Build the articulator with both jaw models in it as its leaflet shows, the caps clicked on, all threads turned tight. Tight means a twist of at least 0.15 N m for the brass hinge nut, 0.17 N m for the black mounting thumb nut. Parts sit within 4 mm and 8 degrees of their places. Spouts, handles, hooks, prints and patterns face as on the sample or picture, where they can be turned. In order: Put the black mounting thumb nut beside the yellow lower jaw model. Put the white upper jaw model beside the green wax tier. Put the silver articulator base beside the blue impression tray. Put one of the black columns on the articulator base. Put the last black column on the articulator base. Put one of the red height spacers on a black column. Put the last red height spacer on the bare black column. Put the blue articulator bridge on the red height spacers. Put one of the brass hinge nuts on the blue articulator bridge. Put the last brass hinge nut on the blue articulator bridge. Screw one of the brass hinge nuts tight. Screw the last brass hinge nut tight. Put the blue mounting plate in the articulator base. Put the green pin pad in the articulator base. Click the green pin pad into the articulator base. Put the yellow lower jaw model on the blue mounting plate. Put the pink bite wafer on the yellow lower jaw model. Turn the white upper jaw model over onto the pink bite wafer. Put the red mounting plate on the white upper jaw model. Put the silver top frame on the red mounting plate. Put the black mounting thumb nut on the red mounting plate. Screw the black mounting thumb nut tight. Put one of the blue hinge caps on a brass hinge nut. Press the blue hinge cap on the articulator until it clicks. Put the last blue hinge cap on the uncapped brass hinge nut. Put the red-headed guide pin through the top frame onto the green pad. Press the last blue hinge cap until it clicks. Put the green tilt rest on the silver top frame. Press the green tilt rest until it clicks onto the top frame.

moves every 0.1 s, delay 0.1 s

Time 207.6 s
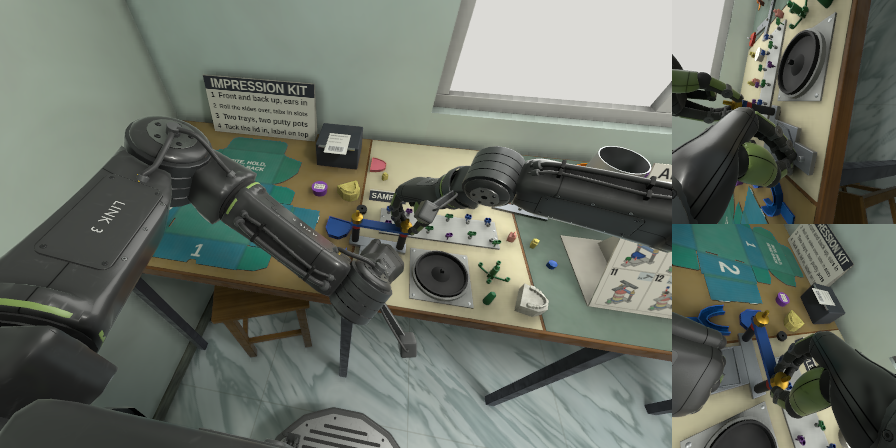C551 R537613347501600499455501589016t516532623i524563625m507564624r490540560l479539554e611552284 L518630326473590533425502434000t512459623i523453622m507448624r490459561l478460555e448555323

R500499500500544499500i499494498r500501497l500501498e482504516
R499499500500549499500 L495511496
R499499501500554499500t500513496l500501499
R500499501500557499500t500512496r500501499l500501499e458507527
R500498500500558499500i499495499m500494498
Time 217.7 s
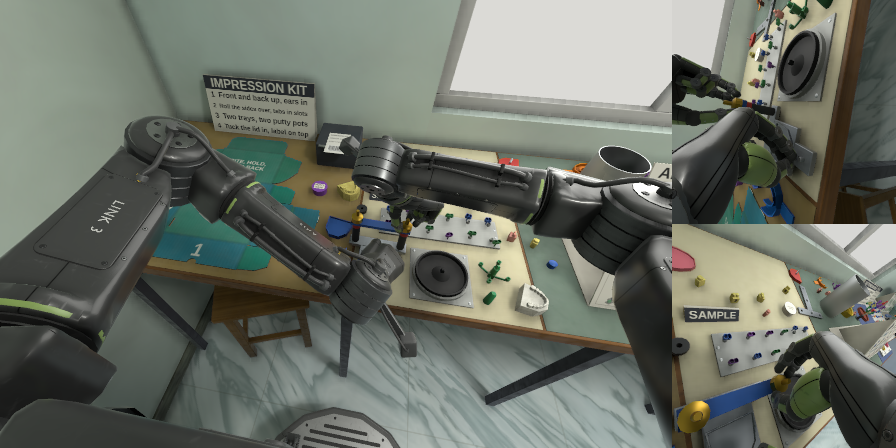C551 R537612348502600496583500555023t512527624i524564624m506566625r490543556l478542551e582559301 L518630326474590533425502434000t512459623i523454622m507448624r490459561l478460555e448555323

R502499497503470502500e530479490
R504499495503454503500
R503499496502448502500t500501500
R501499498500447501500
R499499499500447501500
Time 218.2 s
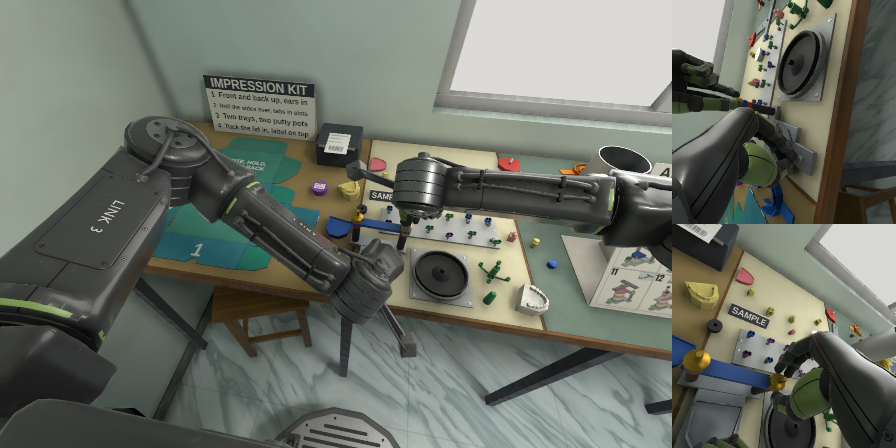C551 R538612347501600500529499596024t513527624i524565624m506567625r490543556l478542551e602552292 L518630326473590533425502434000t512459623i523454622m507448624r490459561l478460555e448555323

R499499499500449501500e531494475
R499499498500455501500
R499500498500459501500
R499500499500462501500i500496499
R499499500500465501500i499495499
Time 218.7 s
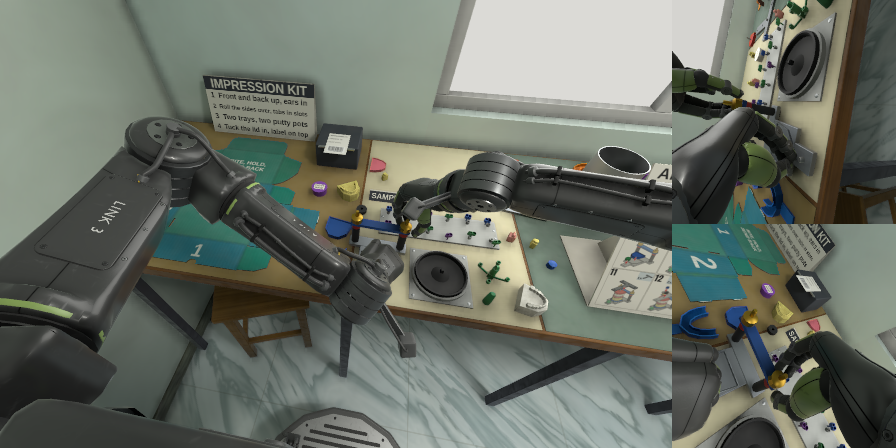C551 R538613347500600500446500584025t513527624i524567625m506567625r490543556l478542551e612549283 L518631326473590533425502434000t512459623i523454622m507448624r490459561l478460555e448555323

R500499500500467501500
R499499500500466501500i499494499
R499498500501462501500e490526508
R499498499501460501500i499493498e484534511
R499499499500456500500i499493498
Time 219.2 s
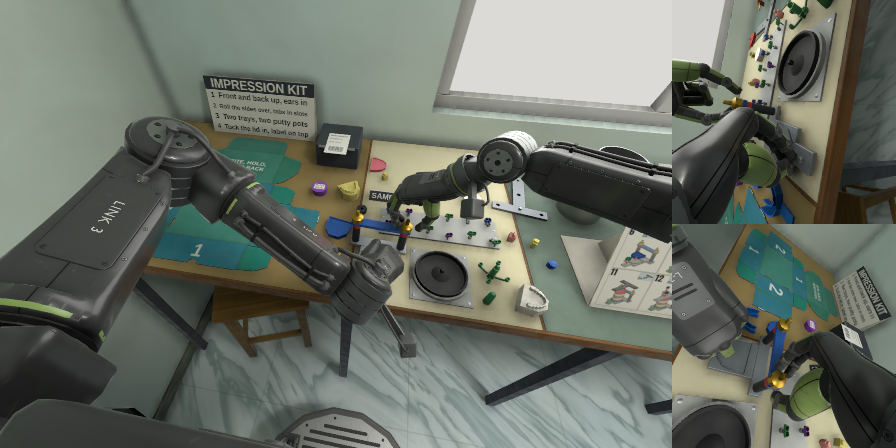C551 R538612348500600501406500533024t513527624i524566625m506567625r490543556l478542551e609558285 L518630326474590533425502434000t512459623i523454622m507448624r490459561l478460555e448555323

R500499500500452500500i499493498
R500499500500466501500i499492498
R500499499500486500500
Ri499493498
hold
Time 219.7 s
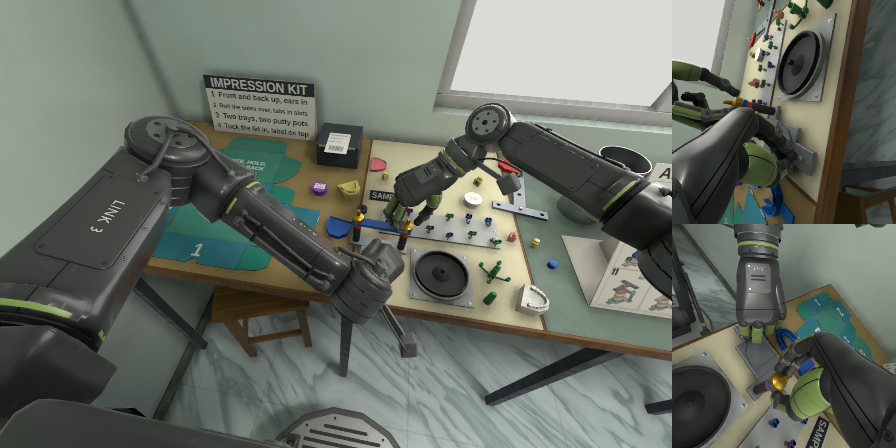C551 R538612347499600500402499478023t513527624i524564625m506567625r490543556l478542551e599562292 L519630326474591533425502434000t512459623i523454622m507448624r490459561l478460555e448555323

hold
Rt501500500i499496499m501499500r500499502l500499502
R500500501500502499500t503501500i500499500r500497510l501497509
R499501501500507498500t503509498i499497499m500496498r500498508l501498507
R499502501500526498500t503518495i499492498m500492497r500499503l501500503
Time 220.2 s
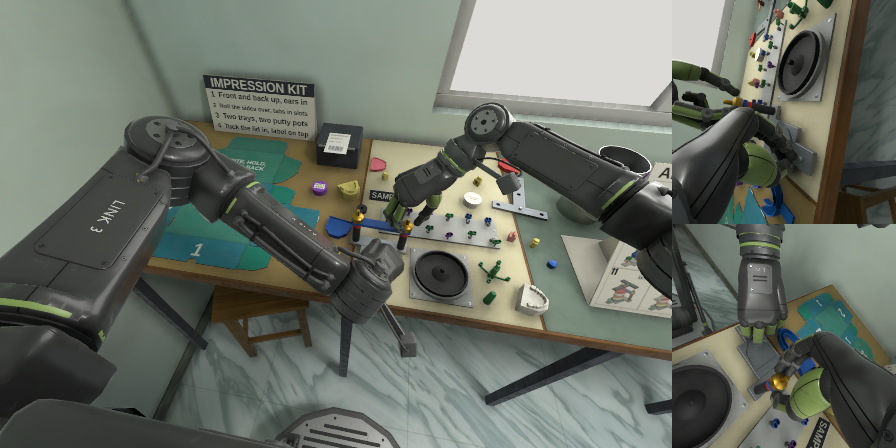C551 R538612347500600500402500479023t514528624i524565625m506567625r490541561l478539556e599561292 L518630326474590533425502434000t512459623i523454622m507448624r490459561l478460555e448555323

R500501500500544499500t503523493i498489497m499489496r500500497l501501498e530493479
R500499499500546500500t502520493i498489497r500500497
R499499499500541500500i498487496m499490496r500500497l500500498
R499500500500538500500r500500497l500500498
R499500500500536500500t501517494m500492497l500500498e507483495
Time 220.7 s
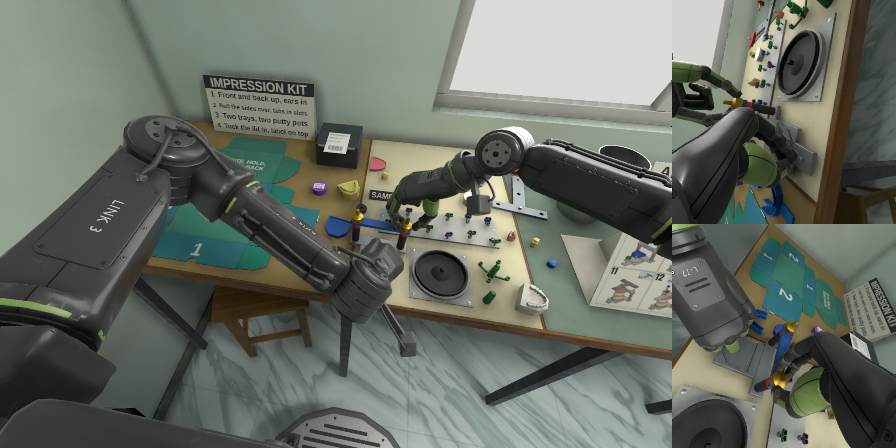C551 R538612347501600499413501550016t515533623i524564625m505563624r490541560l479540555e611556283 L518630326473590533425502434000t512459623i523454622m507448624r490459561l478460555e448555323

R499500499500535500500t501514495i498489497m500494498r500501497l500501498
R499500500500535500500t501511497i498492498m501496499l500501498
R499500500500538500500t501512496i498491497l500501498
R499500500500541499500t501514495m500495498r500501499e489501511
R499500500500544499500t501515495m500494498l500501499
